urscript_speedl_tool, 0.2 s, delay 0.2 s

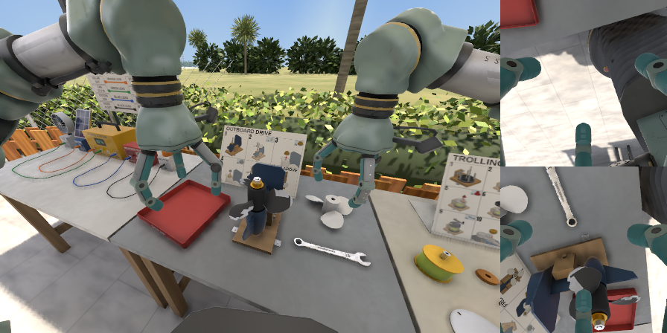R 205 221 289, 0 100 -1, -92 0 -39, 93, tips 0 -59 147, 45 26 147, -45 26 147. L -124 195 248, 0 100 0, 100 0 -10, 93, tips 0 60 147, 45 -26 147, -45 -26 147. Base. Camera 536, 0 52 85, 100 0 0

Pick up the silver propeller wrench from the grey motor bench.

speedl(in_tool([-0.047, -0.060, 0.087, 0.00, 0.00, -0.49]), a=5) # right
rq_move(146) # right
set_thumb([0.000, 0.030, 0.000]) # right
set_index([-0.036, -0.018, -0.043]) # right
set_middle([0.036, -0.018, -0.043]) # right
speedl(in_tool([0.000, 0.000, 0.000, 0.00, 0.00, 0.00]), a=5) # left
rq_move(145) # left
set_thumb([0.000, -0.026, 0.000]) # left
set_index([-0.034, 0.016, -0.043]) # left
set_middle([0.035, 0.019, -0.043]) # left
set_base([0.000, 0.000, 0.00])
